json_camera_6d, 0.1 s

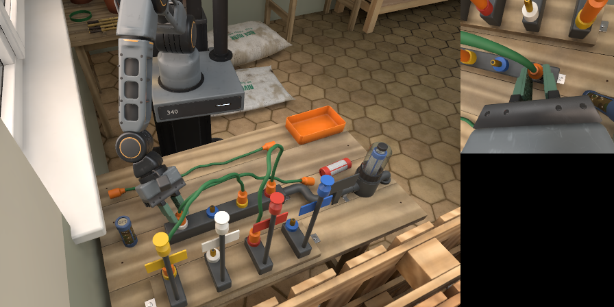R -125 142 790, 48 86 17, -73 50 -48, 22. Base. Camera 752, 1 -68 -73
{"arm": {"position": [-0.125, 0.142, 0.790], "rotation": [0.496, -0.103, -0.862, -0.725, 0.497, -0.476], "gripper": 0.022}, "base": [0.000, 0.000, 0.000]}

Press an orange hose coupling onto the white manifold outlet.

{"arm": {"position": [-0.124, 0.142, 0.790], "rotation": [0.496, -0.103, -0.862, -0.725, 0.497, -0.476], "gripper": 0.038}, "base": [0.000, 0.000, 0.000]}
